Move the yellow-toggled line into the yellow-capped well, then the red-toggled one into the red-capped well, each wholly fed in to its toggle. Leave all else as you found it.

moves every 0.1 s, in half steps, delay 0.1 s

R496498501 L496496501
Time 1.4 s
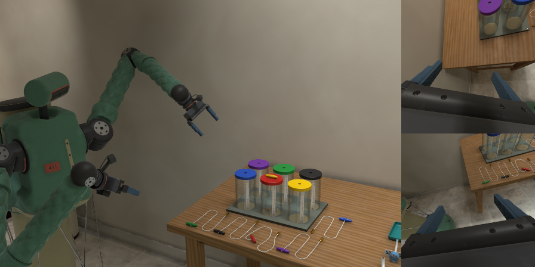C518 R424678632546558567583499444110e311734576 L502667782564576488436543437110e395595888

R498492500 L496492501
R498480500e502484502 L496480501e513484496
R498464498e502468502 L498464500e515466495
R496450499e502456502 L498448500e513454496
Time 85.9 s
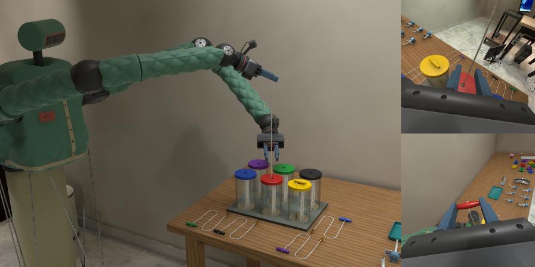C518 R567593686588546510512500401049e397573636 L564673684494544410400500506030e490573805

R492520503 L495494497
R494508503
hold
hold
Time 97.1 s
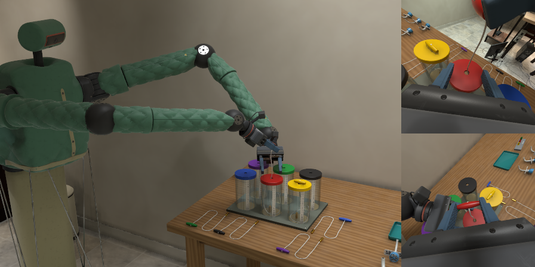C518 R568663687577561517522500402049e404610638 L564688692495544410400500506062e492580807

R492536499 L507486574512508500500
R494534499 L508486564512508500503
R494536499 L507488548510506498500
R492538501 L504490532508506499500
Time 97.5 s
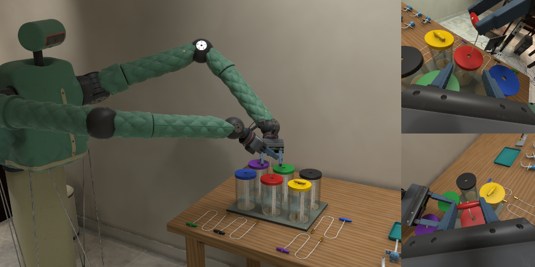C518 R567672687577561518522500402049e404616638 L566687707490551414401500511065e490574810

R492534501 L499494514
R494534501
R494528501
R492520501
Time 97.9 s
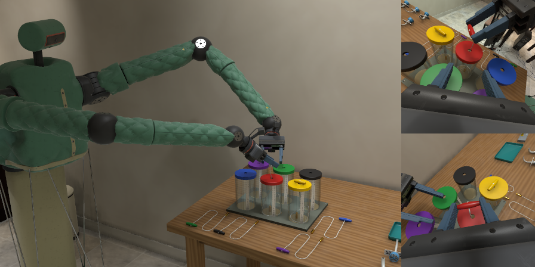C518 R567680687577561518522500402049e405620639 L567686710489553416401500513065e489574810

R492508499498500502500 L496496501
hold
R492494501500500500500
hold
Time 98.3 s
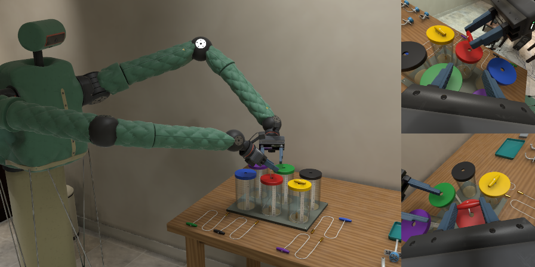C518 R567683687576562517522500403049e405621640 L567686710489553416401500513065e489574810

R494494501
R494496501
R494502501
R492510501
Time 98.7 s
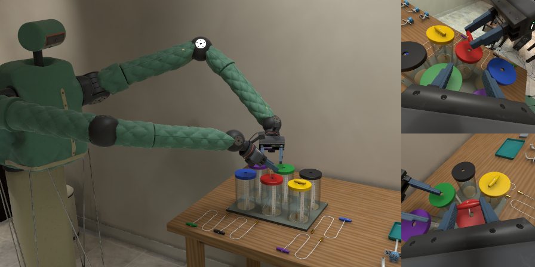C518 R567683687577562518522500403049e405622640 L567686710489553416401500513065e489574810

R492520501
R492526501
R492524501
R492518501
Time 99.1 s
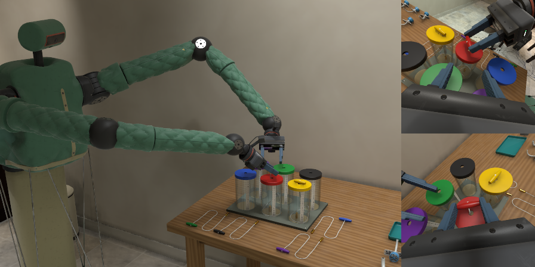C518 R567689687577562518522500403049e405625641 L567686710489553416401500513065e489574810

R492512501
R492506501500502500523
hold
hold
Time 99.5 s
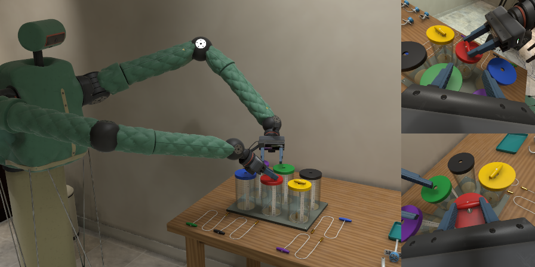C518 R567692687577562517522500402049e405627641 L567686710489553416401500513065e489574810

hold
hold
hold
hold
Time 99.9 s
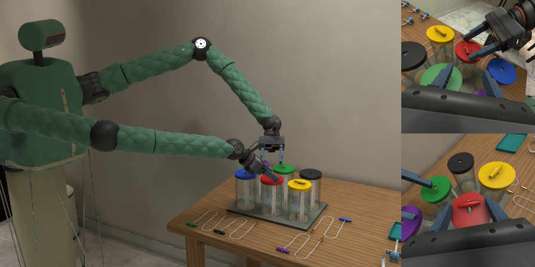C518 R567692687577562517522500402072e405627641 L567686710489553416401500513065e489574810

hold
hold
R494494501
hold
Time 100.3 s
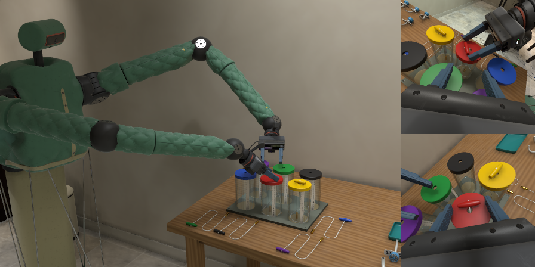C518 R567692687577562517522500402072e405627642 L567686710489553416401500513065e489574810

hold
hold
R488486500 L497484507
R482478499 L499472514
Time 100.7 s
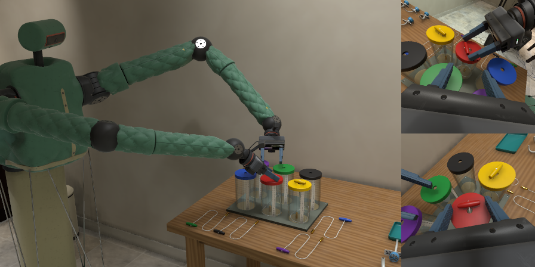C518 R567692687577562517522500402072e405626641 L567686710489553416401500513065e489573810

R471462495500500498500e496486491 L498460523
R460446493e491472475 L497452529
R449428489e485458464 L498446531e496488499
R443422490 L497450529e497490494
